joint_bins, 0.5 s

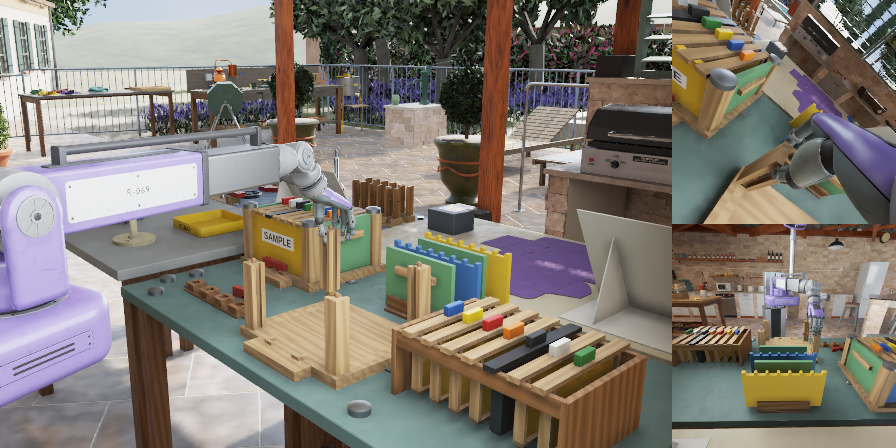R joints 1 88 191 -11 -53 18, 832 -31 967, 0 0 -100, 96 -27 0, 20, tips 15 36 125, 21 71 124, 3 70 128, -12 81 120, -28 82 106. Torso joints 691. Base. Camera -456 -867 1398, 82 52 -25, 54 -84 0

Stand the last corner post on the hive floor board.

129 128 129 127 128 131 14 128 128 128 128 128 128 128 128 128 128 128 128 128 128 128 128 128 128 128
